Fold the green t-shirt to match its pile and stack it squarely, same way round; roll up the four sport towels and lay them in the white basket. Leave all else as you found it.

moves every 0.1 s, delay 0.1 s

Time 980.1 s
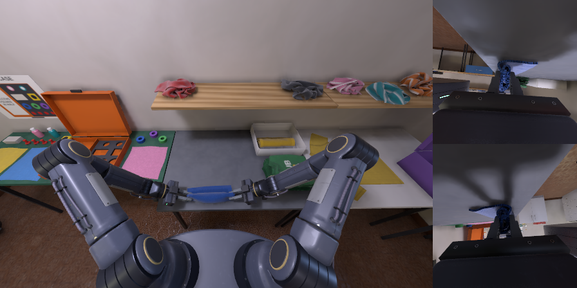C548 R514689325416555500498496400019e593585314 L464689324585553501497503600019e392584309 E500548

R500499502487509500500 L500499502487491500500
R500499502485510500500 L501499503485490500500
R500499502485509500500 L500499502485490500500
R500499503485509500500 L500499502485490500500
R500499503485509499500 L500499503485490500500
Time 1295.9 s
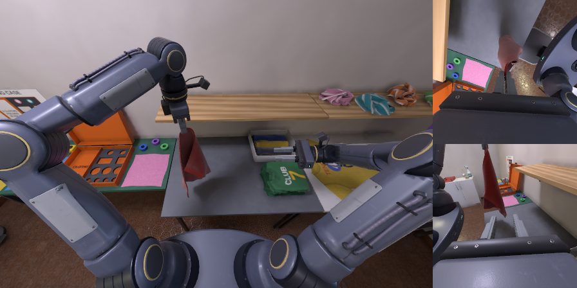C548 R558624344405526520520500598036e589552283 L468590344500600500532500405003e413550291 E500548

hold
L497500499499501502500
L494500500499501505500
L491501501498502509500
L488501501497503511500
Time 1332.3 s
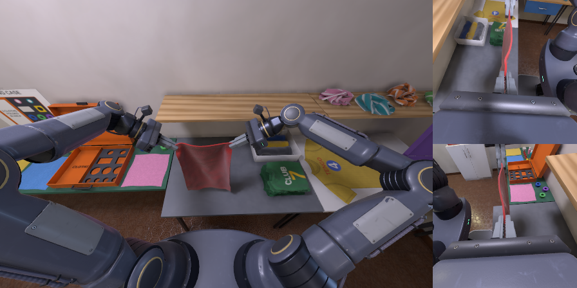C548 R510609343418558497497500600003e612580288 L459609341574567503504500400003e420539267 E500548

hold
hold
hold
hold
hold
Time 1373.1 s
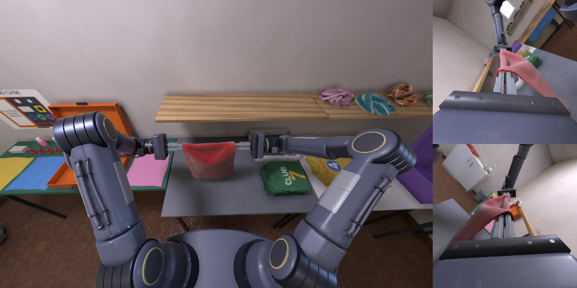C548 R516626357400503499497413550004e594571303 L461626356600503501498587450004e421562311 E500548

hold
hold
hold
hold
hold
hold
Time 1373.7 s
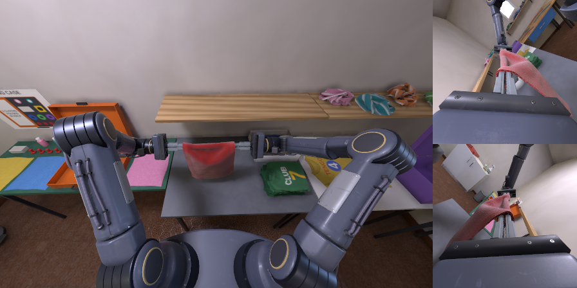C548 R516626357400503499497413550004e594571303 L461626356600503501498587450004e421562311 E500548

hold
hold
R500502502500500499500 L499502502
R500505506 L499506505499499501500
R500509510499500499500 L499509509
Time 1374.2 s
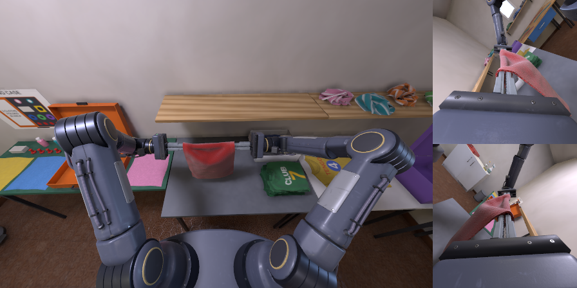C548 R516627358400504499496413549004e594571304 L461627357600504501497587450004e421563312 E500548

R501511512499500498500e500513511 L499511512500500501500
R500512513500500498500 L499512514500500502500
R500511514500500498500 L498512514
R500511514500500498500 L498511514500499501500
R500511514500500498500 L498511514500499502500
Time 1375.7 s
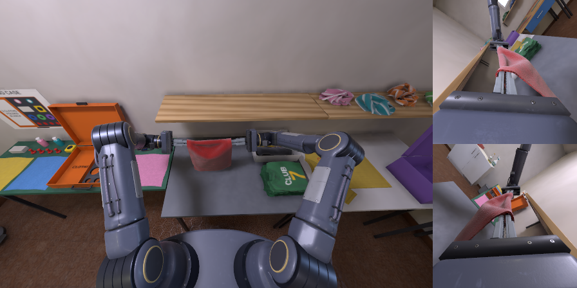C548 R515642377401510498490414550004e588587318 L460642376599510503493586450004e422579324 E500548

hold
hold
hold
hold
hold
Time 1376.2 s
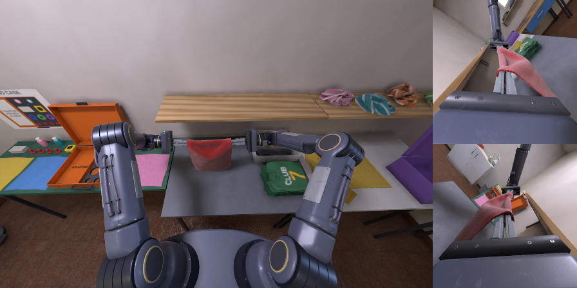C548 R515642377401510498490414550004e588587318 L460642376599510503492586450004e422579324 E500548

hold
hold
hold
hold
hold
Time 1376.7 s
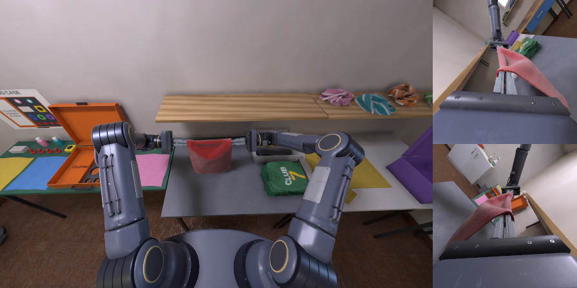C548 R515642377401510498490414550004e588587318 L460642376599510503492586450004e422579324 E500548

hold
hold
hold
hold
hold
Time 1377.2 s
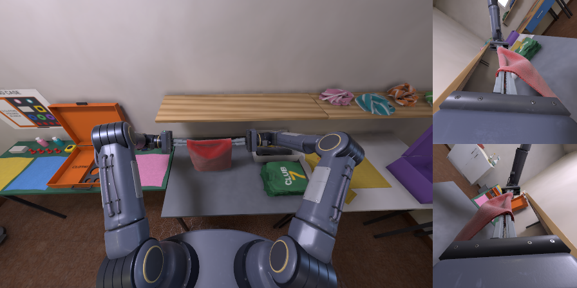C548 R515642377401510498490414550004e588587318 L460642376599510503492586450004e422579324 E500548

hold
hold
hold
hold
hold
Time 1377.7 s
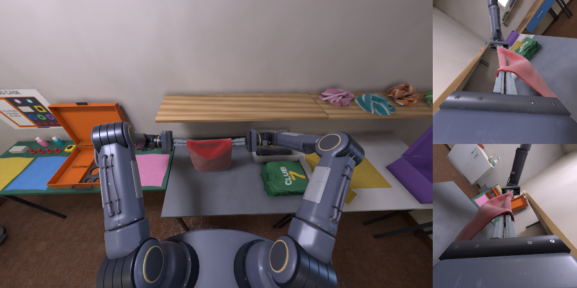C548 R515642377401510498490414550004e588587318 L460642376599510503492586450004e422579324 E500548

hold
hold
hold
hold
hold
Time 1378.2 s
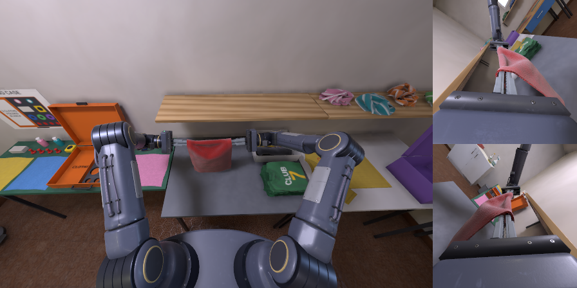C548 R515642377401510498490414550004e588587318 L460642376599510503492586450004e422579324 E500548

hold
hold
hold
hold
hold
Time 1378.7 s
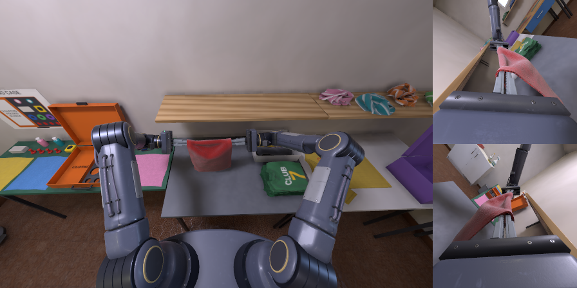C548 R515642377401510498490414550004e588587318 L460642376599510503492586450004e422579324 E500548

hold
hold
hold
hold
hold
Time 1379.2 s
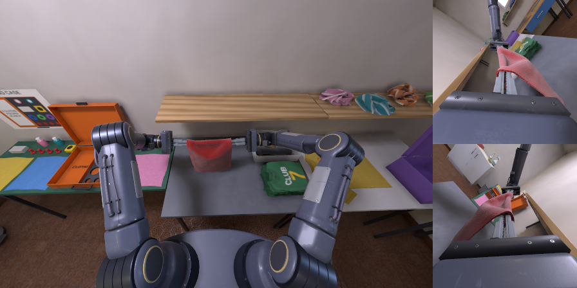C548 R515642377401510498490414550004e588587318 L460642376599510503492586450004e422579324 E500548

hold
hold
hold
R503510467496501497500 L501510466496501502500
R504523435492502495500 L502523435491500504500e503480489
R505541426488503495500 L502540427487499505500e503494497
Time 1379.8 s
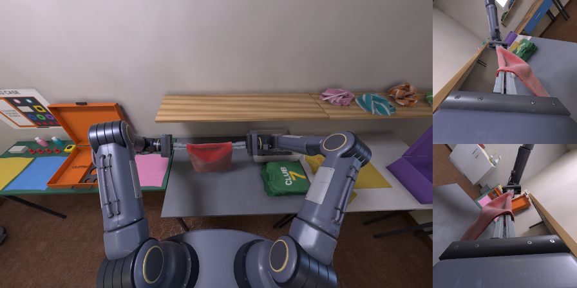C548 R516646364401513499488417555004e592582312 L461646363599513502491583445004e422575321 E500548

R504558436485502494500 L502557436485499505500e500515509
R502567449483502493500 L501567448482498507500e499529516
R502565458482503491500 L500566457481497509500e502532517
R502561462482504488500 L500561462482496511500e506530516
R502559464482505485500 L501559464482495514500
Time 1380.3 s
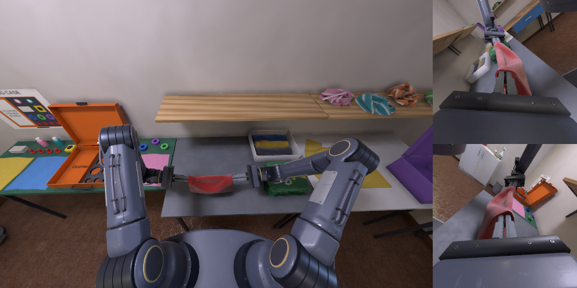C548 R516679338404527499483440578004e596592314 L462679337596527502485560422004e423587328 E500548

R502553468483506483500 L500553468483494516500
R502548471485506481500 L500547471484494518500
R502541475486506482500 L500540475485494517500
R502534480488507484500 L500533480487493515500
R502526485490507486500e484502510 L499527485489493513500e518507506
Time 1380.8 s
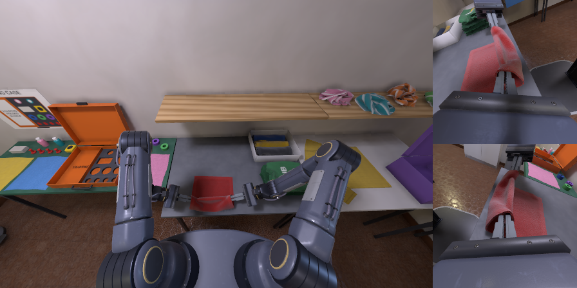C548 R517703324416554499480469593004e592598319 L462703323585553501482531407004e429596332 E500548

R502518490492505489500e480498511 L499518490491495511500e517504504
R502510495495503493500e487497507 L498510495495497507500
Re494498503
R502501499
hold
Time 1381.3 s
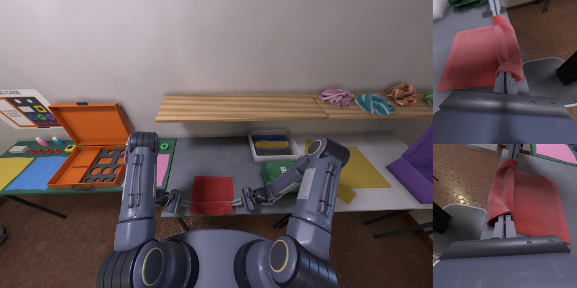C548 R517708322421561499482478596004e587598323 L463708321579561501484522404004e434597334 E500548

hold
L491499499500500501512
L483498499
L479498499
L477497500500500502517
L474494500
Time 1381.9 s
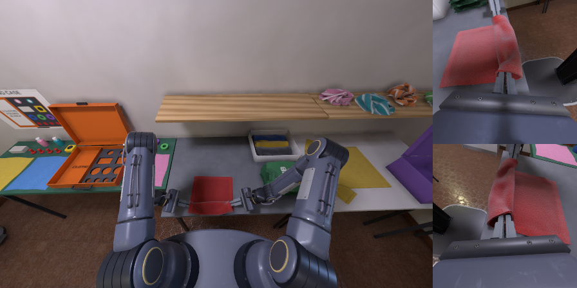C548 R515708322420560499482478596004e587598323 L459707321580560501484522404006e431597333 E500548

L482490499500500500514
L486489499
L489488499
L494492499
hold
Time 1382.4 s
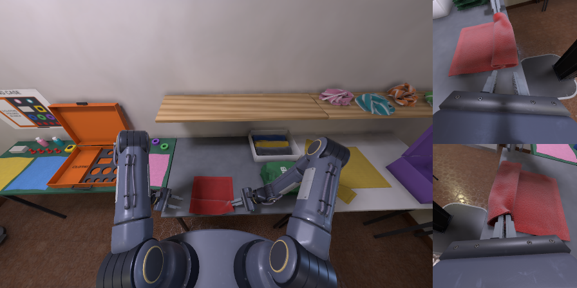C548 R517708322422562499482478596004e587597322 L449703321579562501484522404033e427593331 E500548

L500499499
hold
L500499499501501500500
L500498500508506501500
L499497500517514501505e501496499
L498495499527522501500
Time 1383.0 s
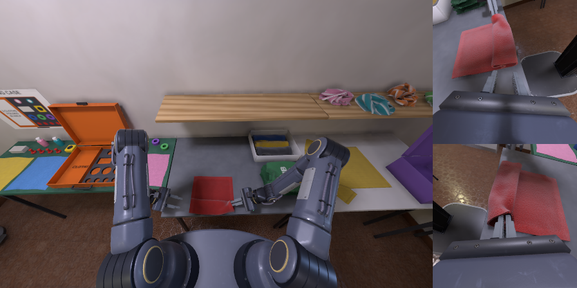C548 R517708322422562499482478596004e587597322 L448701321578562500474533409033e427591330 E500548

L498494499534528501508
L498494499538531501500
L498495499538532502509
L499495500539532502500e492490493
L499495499539532501503e493492494
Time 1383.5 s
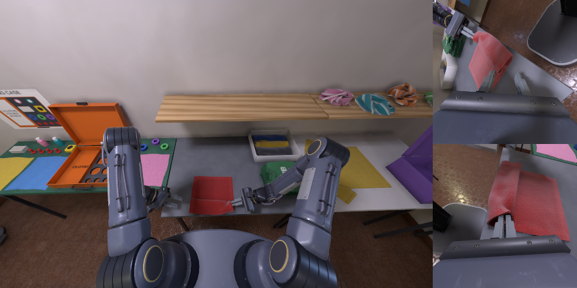C548 R517708322422562499482478596004e587597322 L447699321577564499440572466044e423587328 E500548

L500496499539533500500
L501497499539533500503
L501497500539532500500
L502497499538532500500
L503497499538532500500
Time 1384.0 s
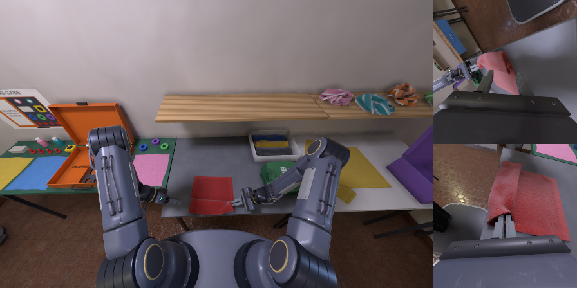C548 R517708322422562499482478596004e587597322 L447697321577564500451559564050e416582323 E500548

L503497499538532500505
L502498499538531500500e489497493
L503499500539532500500
L503499500539533500500
L503499499538532500504
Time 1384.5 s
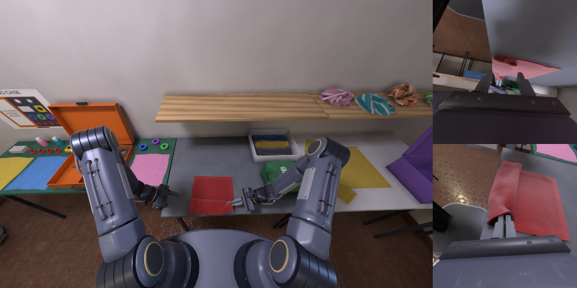C548 R517708322422562499482478596004e587597322 L449696321577564500498502600055e410581319 E500548

L503499499538532500500
L503499499538532500500
L504499499538532500500
L505500499538532500504
L505500499539532500500
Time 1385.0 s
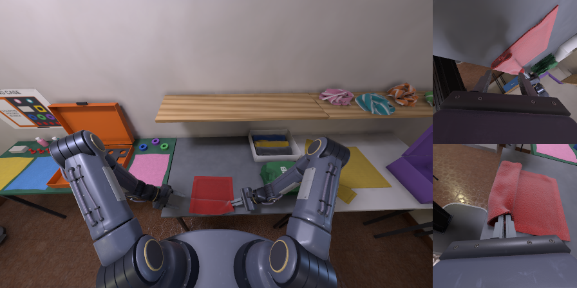C548 R517708322422562499482478596004e587597322 L451696321577564500551439561063e402581314 E500548

L504499499538531500500e488502492
L505499499538532501500e489502492
L506500500538532501500
L506500500539533501500
L507500499538533501503
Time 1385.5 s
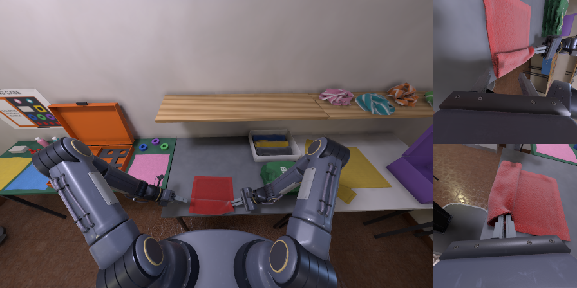C548 R517708322422562499482478596004e587597323 L454696321576565500560429463063e392583308 E500548

L508501499537532501500
L509502499537532501500
L510503500538533500500
L511504500536531500500
L510505500529525500500
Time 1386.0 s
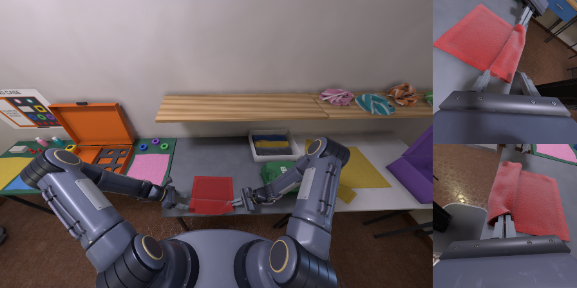C548 R517708322422562499482478596004e587597323 L459698322575566499516480403066e384590303 E500548

L508505499521518500500e495512500
L505503500512510500500
L502501499
hold
hold
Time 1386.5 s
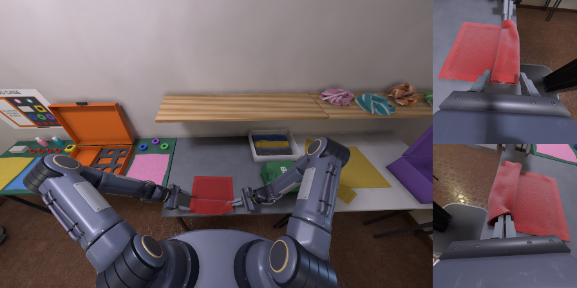C548 R517708322422562499482478596004e587597323 L461700322575566499499500400066e382593303 E500548

L501501501
L502504502500500500497
L503508503500500500497
L504510503
L504511502
L504512501
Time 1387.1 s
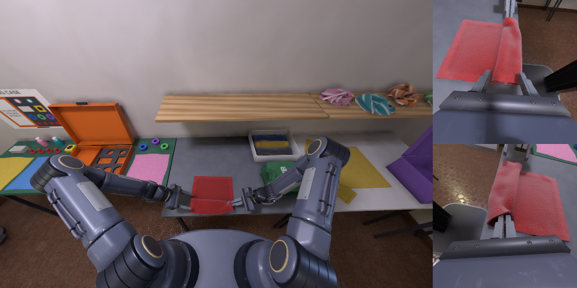C548 R517708322422562499482478596004e587597322 L462703323575566499499500400063e383598305 E500548

L503512500
L502512499
L500510499
L500506499
L500503499
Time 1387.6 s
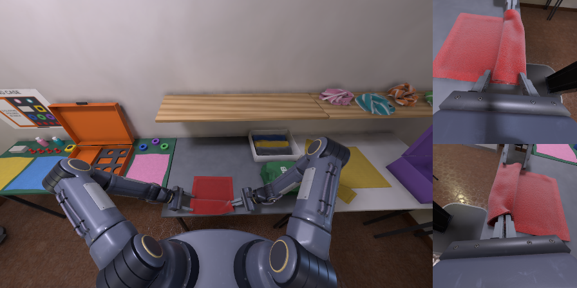C548 R517708322422562499482478596004e587597322 L463710324576566499499500400063e382604307 E500548

hold
hold
L500500500500500500497
hold
L500500499501500500490
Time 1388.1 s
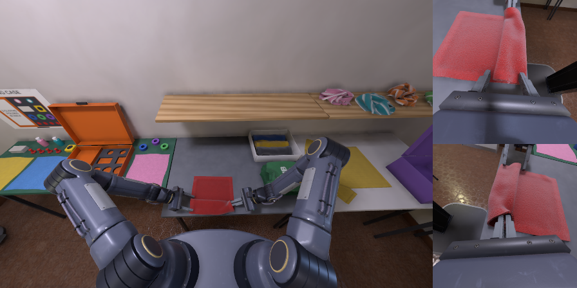C548 R517708322422562499482478596004e587597323 L463710324576565499499499400063e382605307 E500548

L501500498501500501490
L501500497501500501490
L501500497501500500490
L500500498500500500490
L500500498500500500490
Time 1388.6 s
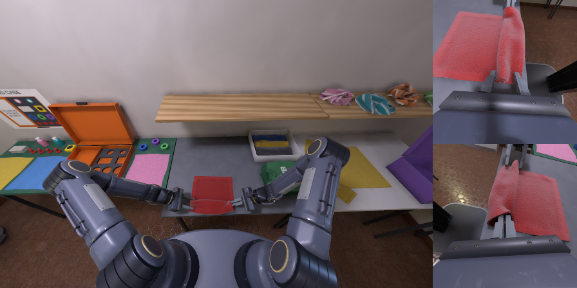C548 R517708322422562499482478596004e587597323 L464710323575566500499500400033e382605307 E500548

L500500498500500500490
hold
hold
L500500499501500500490
L500500499501500500490
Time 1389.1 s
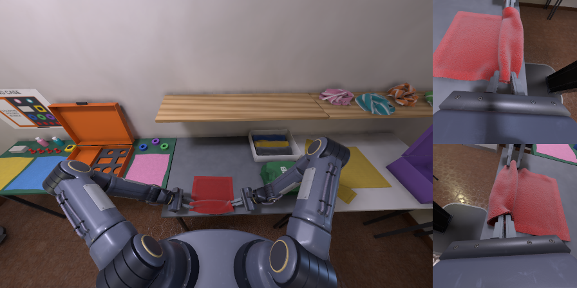C548 R517708322422562499482478596004e587597323 L464710322576566499499500400018e382605306 E500548

L500500499500499501497
hold
L500500499500500500497
hold
hold
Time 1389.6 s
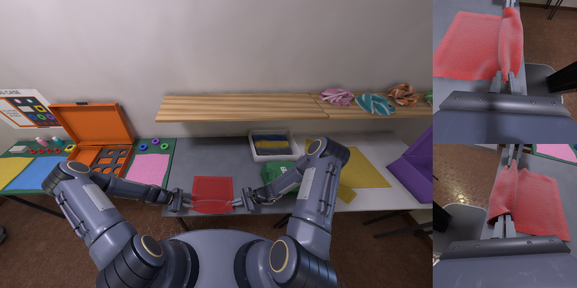C548 R517708322422562499482478596004e587597323 L463710322576565500500500400015e381605306 E500548

L501500499500500501493
L501500499500500501493
L500500500500500500495
L500501500500500500495
L500501499500500500495
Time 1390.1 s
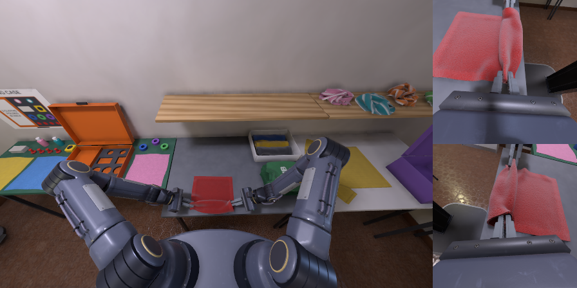C548 R517708322422562499482478596004e587597323 L464710322576565500499500400010e381605306 E500548

hold
L500501500501500501495
L500501500501500501495
L500501500500499501495
hold
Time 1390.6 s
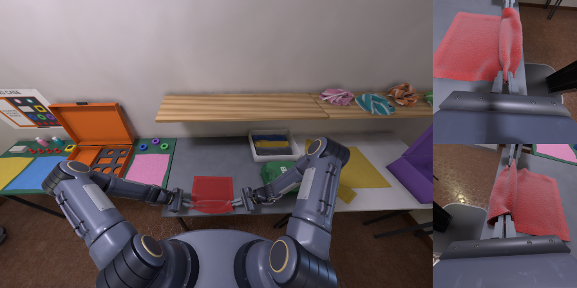C548 R517708322422562499482478596004e587597323 L464710322576566500499500400009e381605306 E500548

hold
hold
R508499499500500500511
R515498499
R519497499
R520497500500500499517
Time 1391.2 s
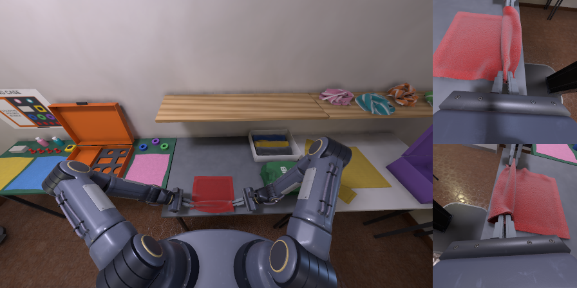C548 R521708322421562499482478596011e589595321 L464710322576565500500500400009e381605306 E500548

R518494499
R517492499500500500512
R514489499
R512488500e496486497
R506491499e494490500
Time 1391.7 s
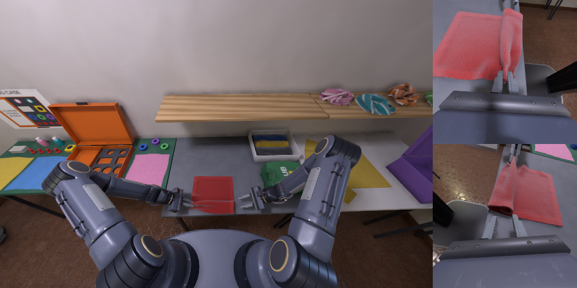C548 R530703322422562499482478596033e589589319 L464710322576566500500500400009e381605306 E500548

hold
hold
R500500500
R500500500501499500500
R501498499508494500500
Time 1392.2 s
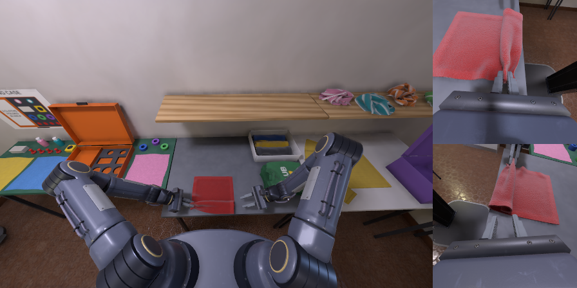C548 R531702322422562499481478596033e588588319 L464710322576566500500500400009e381605306 E500548

R501497499517487500505
R502495500527478499500
R502493500534472499508
R502493499538470500500
R501494499539469500505
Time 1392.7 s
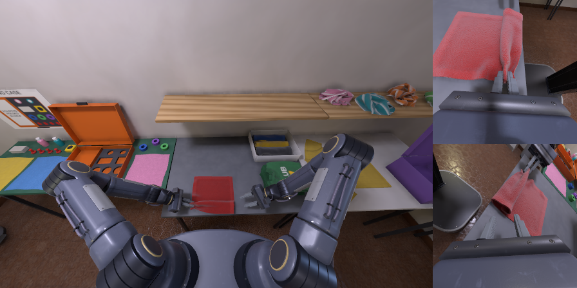C548 R532700322423564499448437557041e594586314 L464710322576566500500500400009e381605306 E500548

R501495500539469499500e519501485
R500496500538469499503
R500496499539468500500
R499496499538468501500
R499497499538468501500
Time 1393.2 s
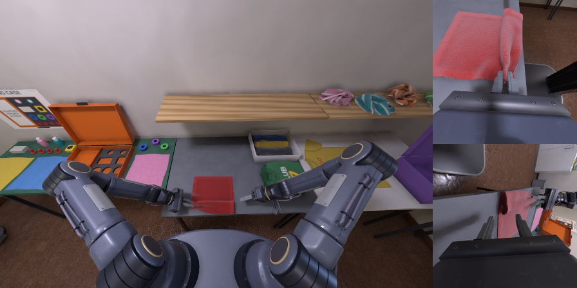C548 R532698322424565500439428467047e603588306 L464710322576566500500500400009e381606306 E500548

R499498499538468500505
R498498499537469500500
R497497499537469500500
R497498498538468500500
R498499499539467500504e516514486
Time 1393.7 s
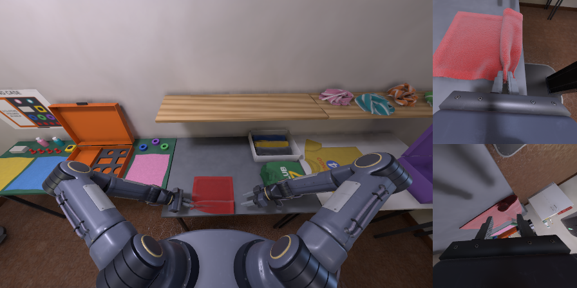C548 R531697322424565500480478405052e610592300 L464710322576566500500500400009e381606306 E500548

R497499499537468501500
R497499499538468501500
R497499499538468500500
R497500499538468500503
R496500499538468500500
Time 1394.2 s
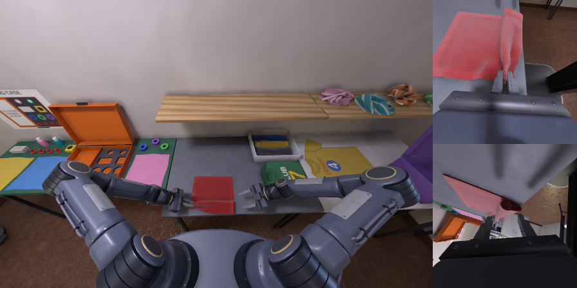C548 R530697322424565500533540414059e616598295 L464710322575566500500500400009e381605306 E500548

R496499499537469500500
R495499499538468500500
R495500499537468500503
R495500499537468500500
R495500499537469500500
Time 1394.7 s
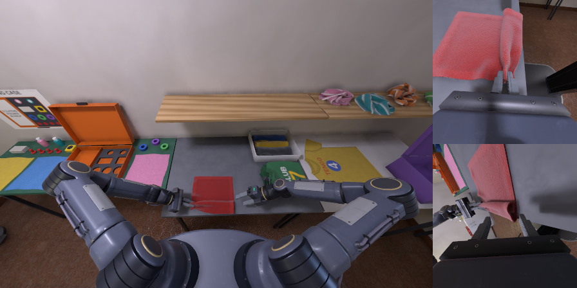C548 R527697322424565500564576491062e621606290 L464710322575566500500500400009e381605306 E500548

R495500499537469500500
R494500499538467499500
R494501499538467499500e504519494
R493502499538468499500e504522493
R491504499538468500500
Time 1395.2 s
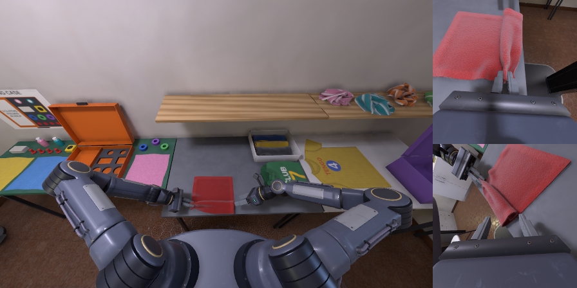C548 R524697322424565500543550575062e623615286 L464710322575566500500500400009e381605306 E500548

R489505499535469500500
R490505499530474500500
R492505499522482500500
R496503499512490500500
hold
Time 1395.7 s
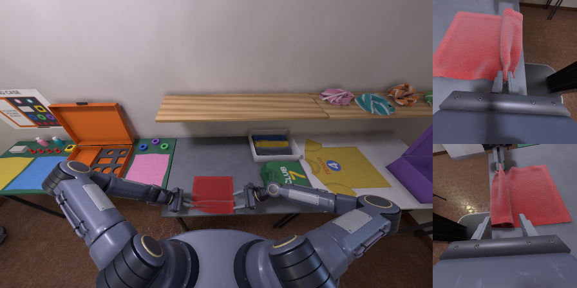C548 R519700322424565500502501600062e624626285 L464710322575566500500500400009e381605306 E500548

R500500499
hold
hold
R498502499
R496506499500500499496
R494510499
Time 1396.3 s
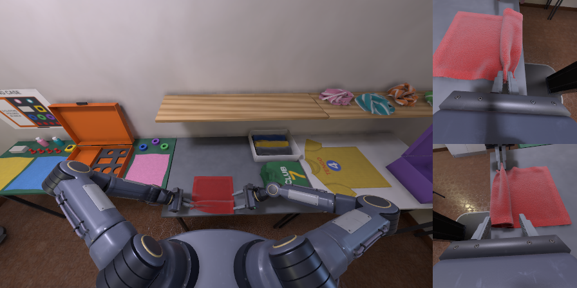C548 R519701322425566500501500600062e623627286 L464710322575566500500500400009e381605306 E500548

R494513499500500500495
R496515499
R498515499
R500513500
R500509500
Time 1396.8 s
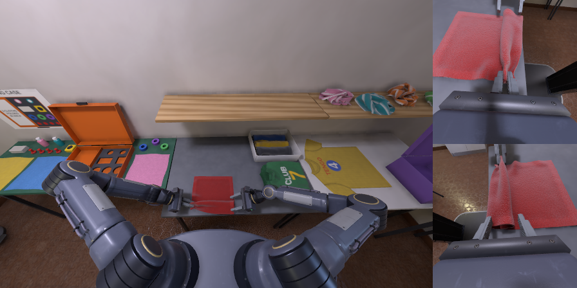C548 R517708322425566500501501600057e621633288 L464710322575566500500500400009e381605306 E500548

R500504499
R500501499
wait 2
R500500499500500500489
R501500498501500500478
hold
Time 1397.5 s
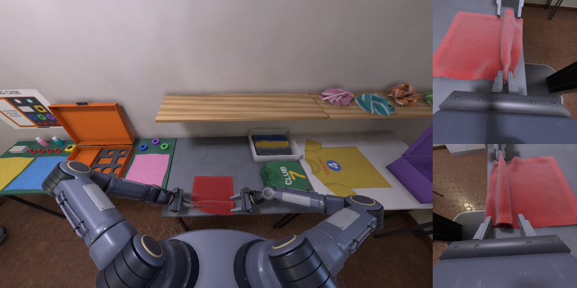C548 R517710322425566500501500600051e621634288 L464710322575566500500500400009e381605306 E500548

R500500498500500500472
R500500498
hold
R500500498501500500490
R500500498501500500490
